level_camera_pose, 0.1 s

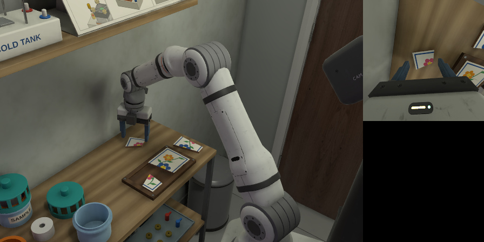R -132 784 1058, -1 100 0, 98 1 -21, 76. Camera 1643, 3 56 83, 100 -5 0
R467696514499600500598501479076

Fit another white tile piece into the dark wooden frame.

R467700515499600500598501479076
